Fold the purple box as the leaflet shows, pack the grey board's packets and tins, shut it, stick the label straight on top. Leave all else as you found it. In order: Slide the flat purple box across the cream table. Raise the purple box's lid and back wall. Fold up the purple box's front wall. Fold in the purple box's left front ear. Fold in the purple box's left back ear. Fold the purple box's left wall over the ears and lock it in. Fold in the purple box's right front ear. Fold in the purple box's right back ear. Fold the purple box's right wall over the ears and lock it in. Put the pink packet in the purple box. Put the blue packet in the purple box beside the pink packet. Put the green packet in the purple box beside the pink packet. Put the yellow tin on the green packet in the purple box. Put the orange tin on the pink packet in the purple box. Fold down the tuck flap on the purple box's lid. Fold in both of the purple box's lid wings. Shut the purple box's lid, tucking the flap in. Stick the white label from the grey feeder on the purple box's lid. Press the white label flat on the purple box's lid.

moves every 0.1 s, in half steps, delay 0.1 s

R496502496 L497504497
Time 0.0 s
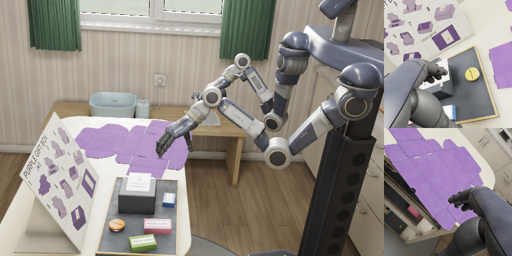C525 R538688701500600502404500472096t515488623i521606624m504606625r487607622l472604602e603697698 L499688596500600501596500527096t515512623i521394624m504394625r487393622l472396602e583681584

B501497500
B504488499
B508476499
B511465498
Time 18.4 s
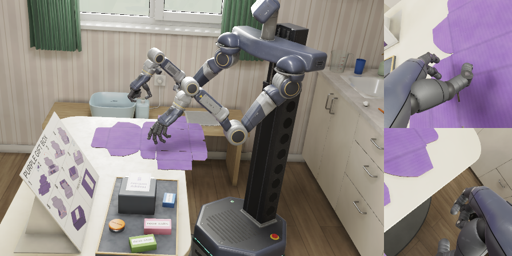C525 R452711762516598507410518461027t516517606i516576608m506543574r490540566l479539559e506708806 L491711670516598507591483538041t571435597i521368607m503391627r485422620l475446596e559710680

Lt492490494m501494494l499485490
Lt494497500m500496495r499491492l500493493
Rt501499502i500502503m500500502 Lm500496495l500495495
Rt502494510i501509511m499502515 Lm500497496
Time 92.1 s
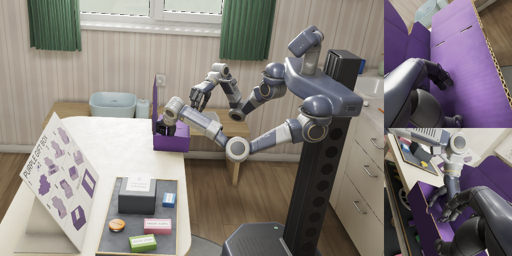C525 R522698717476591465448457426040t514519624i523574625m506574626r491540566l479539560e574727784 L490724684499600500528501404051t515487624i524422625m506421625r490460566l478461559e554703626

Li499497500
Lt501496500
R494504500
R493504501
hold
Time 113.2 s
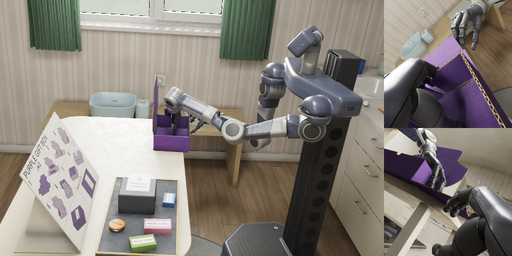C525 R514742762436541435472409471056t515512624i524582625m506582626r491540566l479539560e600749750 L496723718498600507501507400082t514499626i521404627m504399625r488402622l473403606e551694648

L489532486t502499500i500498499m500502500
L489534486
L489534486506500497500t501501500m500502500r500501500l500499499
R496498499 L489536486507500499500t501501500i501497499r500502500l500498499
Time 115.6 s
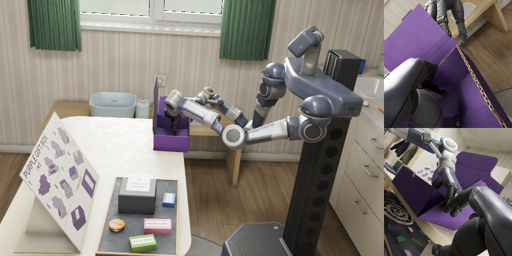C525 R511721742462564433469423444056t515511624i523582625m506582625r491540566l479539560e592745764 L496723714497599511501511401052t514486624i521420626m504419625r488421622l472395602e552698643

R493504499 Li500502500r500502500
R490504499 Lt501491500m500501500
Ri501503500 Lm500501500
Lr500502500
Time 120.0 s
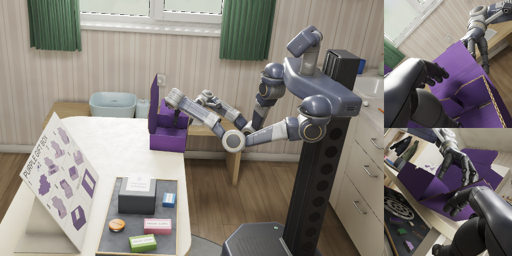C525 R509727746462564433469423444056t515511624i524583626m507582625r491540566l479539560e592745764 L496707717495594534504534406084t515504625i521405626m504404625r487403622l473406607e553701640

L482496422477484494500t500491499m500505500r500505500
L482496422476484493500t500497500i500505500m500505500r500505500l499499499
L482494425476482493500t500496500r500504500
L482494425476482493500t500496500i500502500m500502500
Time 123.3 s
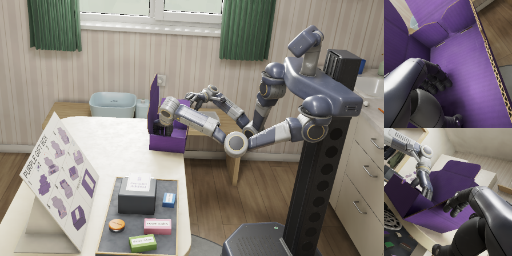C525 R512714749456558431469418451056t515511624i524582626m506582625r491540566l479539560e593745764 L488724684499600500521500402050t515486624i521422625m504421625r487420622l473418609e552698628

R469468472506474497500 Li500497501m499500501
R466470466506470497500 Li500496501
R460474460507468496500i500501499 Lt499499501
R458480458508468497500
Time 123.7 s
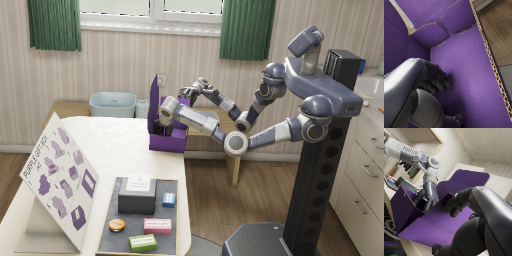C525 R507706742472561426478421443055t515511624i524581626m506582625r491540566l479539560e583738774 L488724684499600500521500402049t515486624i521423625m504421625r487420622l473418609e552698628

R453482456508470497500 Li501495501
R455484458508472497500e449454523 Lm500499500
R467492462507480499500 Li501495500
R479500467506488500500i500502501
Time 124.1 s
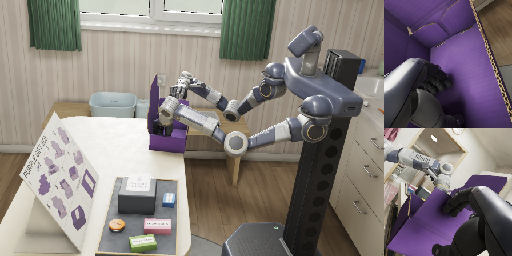C525 R499702733490567426491426434055t515511624i524581625m506582625r491540566l479539560e567726780 L488724684499600500521500402049t516486625i521422626m504421625r487420622l473418609e552698628

R483504469504492499500 Li500494500
R484504467506494497500i499502501
R486508469510496499500
R489514469517498500500
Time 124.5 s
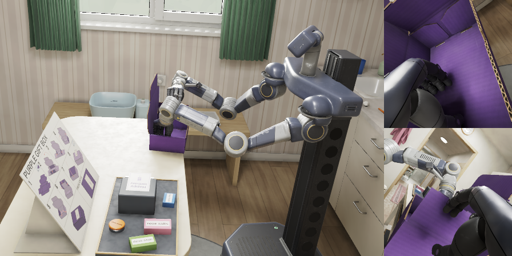C525 R497702727495570429495429430055t515511624i523581626m506582625r491540566l479539560e561722779 L488724684499600500521500402050t515486625i521420625m504421625r487420622l473418609e552698628

R490518470521500499500i500503500
R492520472525500497500 Lt499499499i500496500
R492524475531500497500
R492526480534500497500e503482523
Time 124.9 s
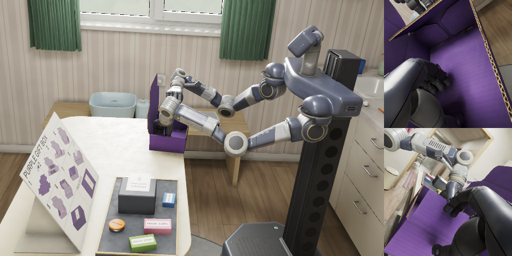C525 R497706721497581442495442419056t515511624i523584626m506582625r491540566l479539560e558720779 L488724684499600500521500402051t515486624i521420625m504421625r487420622l473418609e552698628

R492524486534500497500i500499500e501478524 Li499497501
R493522490531500497500i500498500e501480521
R493516493518500499500m500501501 Lt498499501
hold
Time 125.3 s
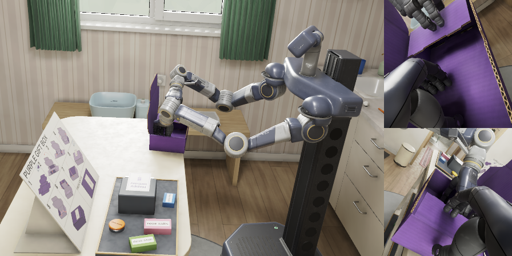C525 R497710719498593463494463407056t515511624i523583626m506582625r491540566l479539560e554714781 L488724684499600501521501402051t515486624i521420625m504420625r487420622l473418609e552699628

hold
Rm501501500 Lt499499501
R493504499501500499500t500501500m501500500 L490534496
R492506497504500499500m500499500
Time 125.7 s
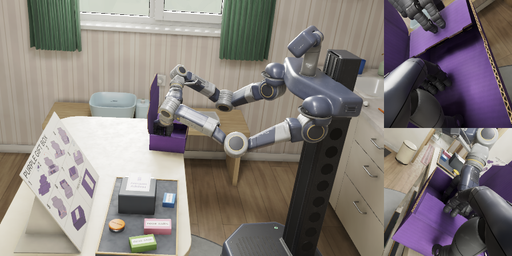C525 R497710719498593463494463407056t515511624i523582626m507583625r491540566l479539560e554713781 L488724684499600500521501402051t515486624i521420626m504420625r487420622l473418609e552699628

R492508494507500499500m500499500 Li500497500
R493510493507500499500t500505500i500498500m499497500l500500499
R493510493507500499500t500511499i500495499m499495499r500500497l500500498
R493508493507500499500t501517498i500491499m500492499l500500497 Lt499499500
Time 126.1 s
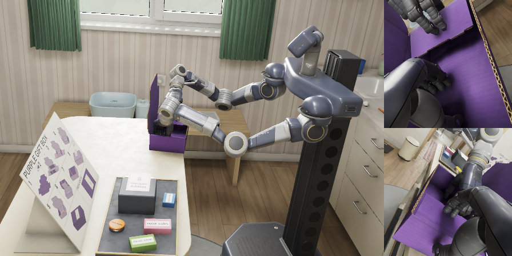C525 R497711719498595468494468406052t515515624i523581626m506581625r491540566l479539559e553712781 L488724684499600500521500402051t515486625i521420626m504420625r487420622l473418609e552698628

R492508494508500500500t500499500i501500500m500500501r499500501l500500501 Lm500501500
R493510496511500500500t500496500i500501500m500499500
R494512494516500499500t499497500i500501500m500499500r500500502
R493512496517500497500i500499500m500497500
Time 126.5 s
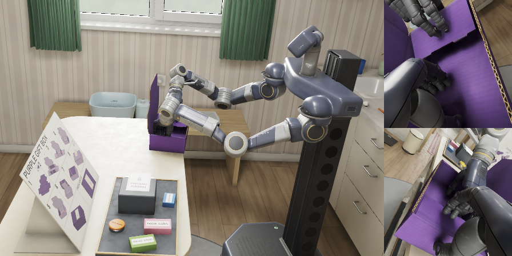C525 R497712719498597475493475403047t515516624i524578625m506579625r490540566l479539559e552710781 L488724684499600500521500402051t515486624i521421625m504421625r487420622l473418609e552698628

R493512499517500497500t500502500i500497500m500500501
R493514499518500499500t501507500i500497500m500498500r500500499l500500499
R493514499517500500500r500501498l500500498
R493512499513500499500
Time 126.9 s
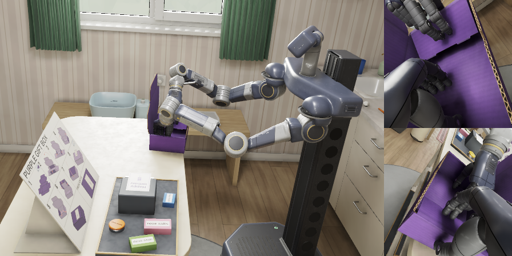C525 R497714719499599488493488401042t515520624i524576625m506577625r490540565l479539559e549707781 L488724684499600500521500402050t515486624i521420625m504421625r487420622l473418609e552698628

R493510501508500497500t500505500i500496500m500495500r500501498
R493512501506500497500t500505499l500501499 Lt500499500i501498500m501500500
R493512501506500500500i500495499m500495499
R493510501506500500500t500505499i500495499m500495499
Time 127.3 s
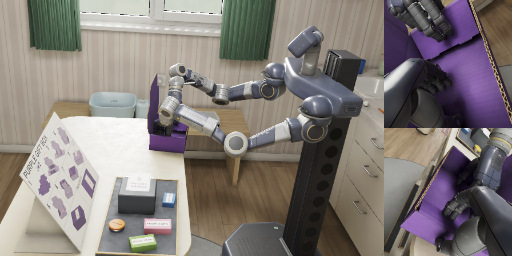C525 R497715719500600494493494400037t516523624i524574625m506575625r490541563l478539558e548705781 L488724684499600500521500402051t515486624i521420625m504421625r487420622l473418609e552698628

R494508503506500497500
R494508503504500499500
R494506503503500500500 Li500498500
R493506504i499496500m500496500 Lm499501500
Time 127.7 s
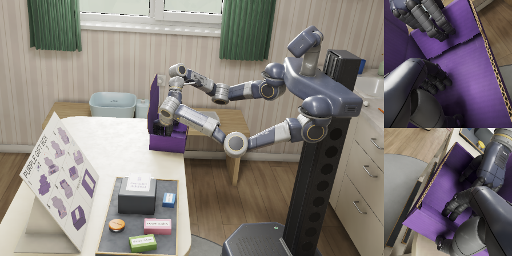C525 R497716720500600498493498400031t515526623i524572625m506573625r490541563l478540557e548704781 L488724684499600500521500402051t515486624i522420625m505420625r487420622l473418609e552699628

R493504504501500499500 Li499499501
Rt500503500 Lt499498501
R494504503503500500500t500503500m500496499
R493504504i500496500
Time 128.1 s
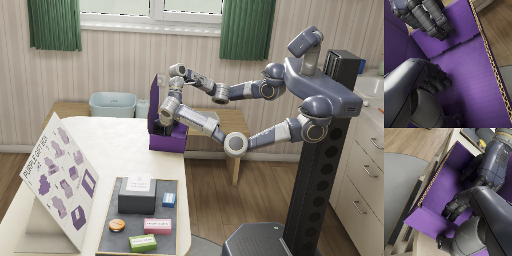C525 R497716721500600499493499400029t516528623i523571625m506572625r490541563l478540557e548704781 L488724684499600500521501402050t515486624i521420626m504421625r487420622l473418609e552699628

R493504504t500503500i500495500m500496499 Lm500499500
Ri500495499m500495499 Lt499499500i500499500
R493504504t500502500i500494499
Rt500502499m500495499
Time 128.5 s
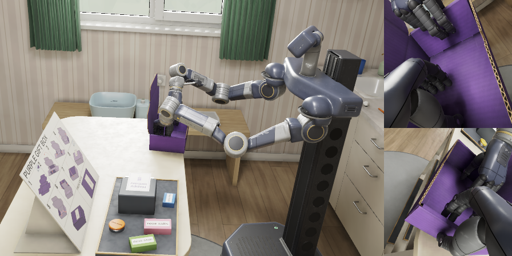C525 R497716722500600500493500400024t516531623i524570626m506570625r490541563l478540557e548704781 L488724684499600500521500402050t515486625i521420626m504421625r487420622l473418609e552698628

R493502504499500499500 Li500499500
R493500504494500500500t500502500i499495499
R493500504489500500500t500502500i499495499m500496499
R493500504489500500500t500503500i499494499m500495499r500500499e527510524 Lt499499500
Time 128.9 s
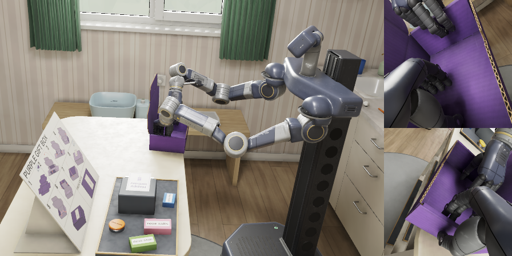C525 R497716722500600497493497400020t516533623i524568625m507568625r490541563l478540557e548704781 L488724684499600500521500402050t515486624i521420625m504420625r487420622l473418609e552698628

R492500506489500500500t500505499i499494499m499494499l501500499
Rt500506498i499493498m499494498
Rt500507498i500492498m500493498r500500499
Rt500507498m500493498l500500499 Li500499500
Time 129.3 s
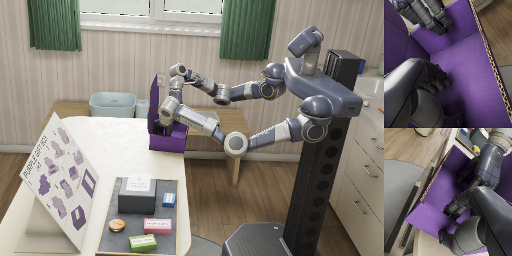C525 R497716723500600491493491401016t516536623i523566625m506566625r490541562l479540556e550706783 L488724684499600500521500402051t515486624i521420625m504420625r487420622l473418609e552698628

Rt500508498i499492498m500492498 Li500499500
Rt501509497i499491498m499492497r500500499 Li499500500
Rt501511497i499490498m499491497 Li500501500
Rt501509497i499492498m500493497
R493502499503500500500t500503499i499498499m500498499
R493504496506500500500t500499500i500501500m500501500r500500501
R493506493507500499500t500498500i500502500m500502500
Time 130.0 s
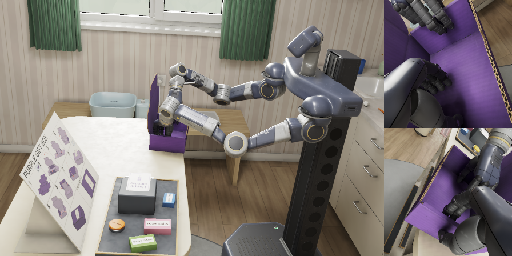C525 R497716723499600492493492401015t516536623i524565625m507566625r490541561l479540555e550706782 L488724684499600500521500402051t515486624i521420625m504421625r487420622l473418609e552698628

R492506492507500499500t500498500i500502500m500502500
R492506492507500499500 Lm501500501
R493508493507500499500t500503500i499496499m500497499r500499504l500499504
Rt501519494i498488497m499489496r500500502l500500502
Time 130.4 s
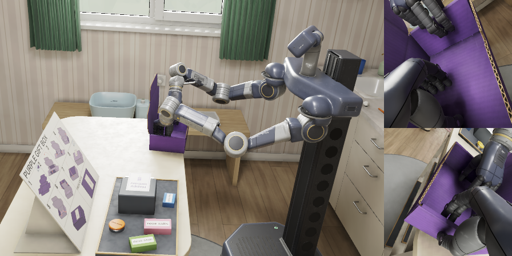C525 R497716722500600498493498400022t516532623i524568626m507569625r491541562l479540555e548704782 L488724684499600500521500402051t515486624i521421625m504421625r487420622l473418609e552698628

R493506499t503533485i498482494m499483493r499501498l500501499 Lt499497501i500500501
Rt504536482i498482494m499484493r500500497l501501497
R493504499m499485494r500500497 Lt499497500
R494504500r500500497l500501498
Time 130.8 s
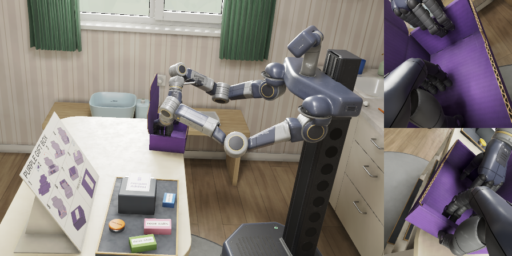C525 R497716722500600500493500400014t516535623i523564624m506564624r490541562l478540556e548703782 L488724684499600500521500402050t515487625i521421626m504421625r487420622l473418609e552698628

R493504501i498483494l500500498 Lm500499500
R493504501497500500500m500484493r500501497l500500498 Lt499497500
R492502503492500500500l500501498
R493500504489500500500 Lt499497500
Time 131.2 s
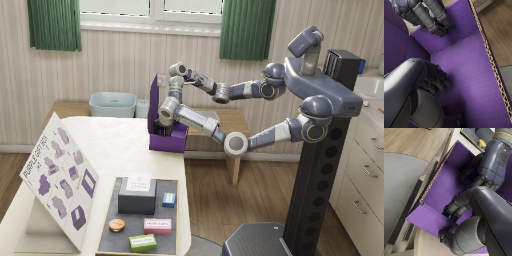C525 R497716722500600498493498400013t515536623i524564625m506564624r490541559l479540553e549704782 L488724684499600501521501402050t515486624i521421626m504421626r487420622l473418609e552699628

R493500504490500501500r499501498l500501498 Li499499500
R493498501494500500500 Lm499499500
R494498500
Lt499497500i500500499
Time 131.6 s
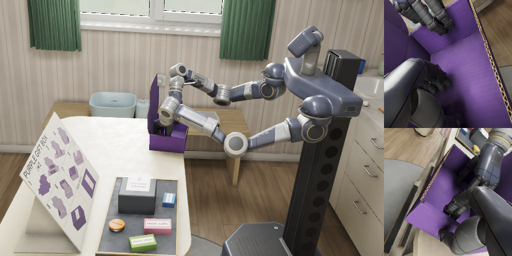C525 R497716723499600491493491401013t516537622i524565625m506565625r490542556l478542551e550706782 L488724684499600501521501402051t515486624i521420626m504420625r487420622l473418609e552699628

hold
hold
hold
R494500497503500500500t502517493i498490497m499491496 Lm500500501
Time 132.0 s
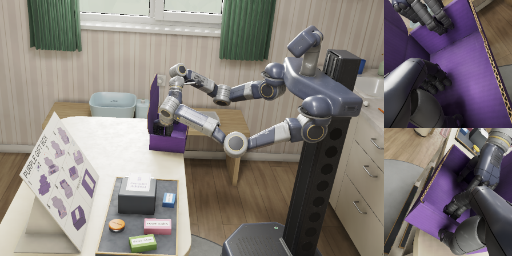C525 R497716723499600491493491401013t516537622i524565625m506565625r490542556l478542551e550706782 L488724684499600500521500402051t515486624i521420625m504420625r487420622l473418609e552698628

R494500494507500499500t500499500i500499500m500499500 Li500501501
R493502493507500499500t500499500i500502500m500501500
R493504493507500499500t500498500i500503500m500503500
R493506493507500499500t500499500i500503500m500503500
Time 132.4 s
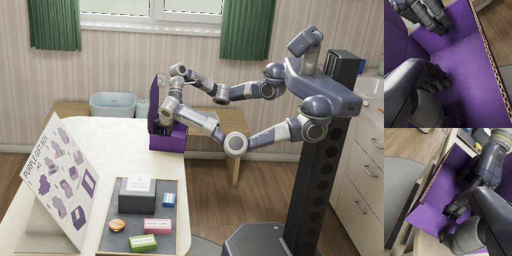C525 R497716722500600494493494400016t516535623i524565625m506565625r490542556l478542551e549705782 L488724684499600500521500402051t515486624i521421625m504421625r487420622l473418609e552699628

R492506492507498499500t500503499i500496499m500497499r500498510l501497509 Lt499496500
R492506494t502519494i499488497m500489497r500498508l501498507
R493506499t504533485i498481494m499483493r500500503l501499503
Rt504537482i497482494m499484493r500500497l501500498
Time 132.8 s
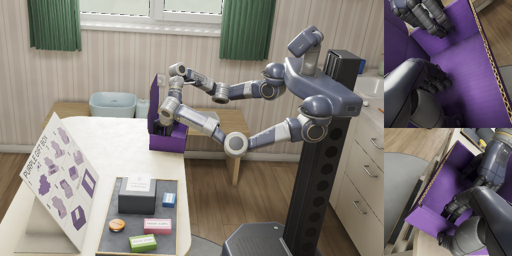C525 R497716722500600499493499400017t516533623i524565625m506565624r490540563l479539557e548703781 L488724684499600500521501402051t515486624i521421625m504421625r487420622l473418609e552699628

R494504500r500500497l501500498
Rr500500497l500500498 Lt499495500
R494504500m499484493l500500498
R493504501497500500500r500501497l500501498
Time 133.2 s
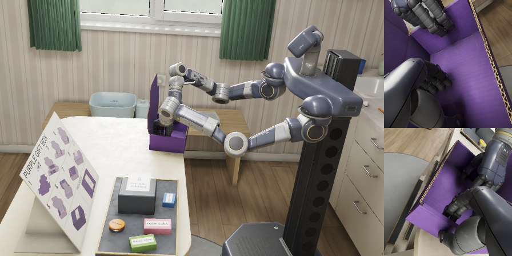C525 R497716722500600499493499400013t515536623i523564625m506564624r490540561l479539555e548704781 L488724684499600501521501402051t515486624i521421625m504421625r487420622l473418609e552699628

R492502503492500500500
R493500504489502500500r500501498l500501498 Lt499495501m500499500
R493500504490502501500
R493500501494500500500
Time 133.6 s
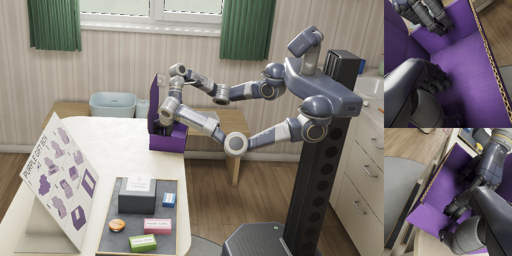C525 R497716723500600493493493400013t515537623i523564625m505565625r490541558l478541552e550706782 L488724684499600500521501402050t515486624i521421626m504420625r487420622l473418609e552699628

Rt505532483i498481493m500483492r500501499l500501499
hold
Lm500501500
Lt499496499
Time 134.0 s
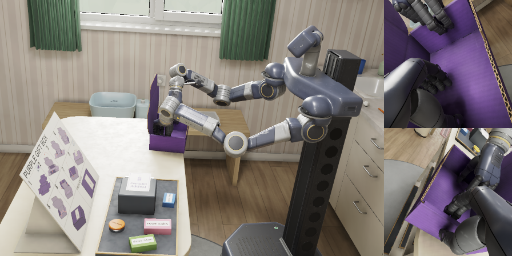C525 R497716723500600491493491401012t515538623i523564625m506564625r490542556l478541551e550707782 L488724684499600500521500402050t515485625i521420626m504420625r487420622l473418609e552698628

hold
hold
Rt505533483i498482493m499483493
hold
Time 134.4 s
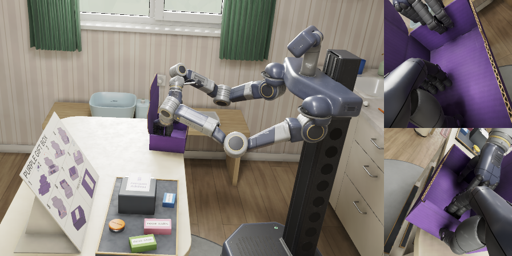C525 R497716723500600491493491401006t515540622i523560624m506561623r490542556l478542551e550707782 L488724684499600500521500402050t515486624i521421625m504421625r487420622l473418609e552699628

Rt504527486i498488495m500489495
R493498493503500500500t501512495i499495498m500495498
R493500490506500500500t500500499i500501500m500501500
R493502490507500499500t500499499i500502500m500502499 Lt500495500
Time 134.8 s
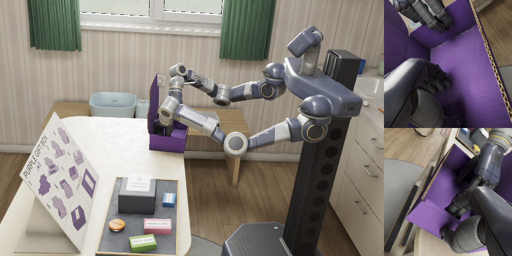C525 R497716723499600492493492401004t515540622i523559624m506559623r490542556l478542551e550706782 L488724684499600500521501402051t515486624i521421625m504421625r487420622l473418609e552699628

R493504490507500499500t500499499i500504500m500504499 Lm500499500
R493506490507500499500t500499499i500505500m500505500 Lt500494500i501500500
R493506490507500499500t500496502i501502502m501502503r500498507l501498506
Rt500496502r500498510l501497509
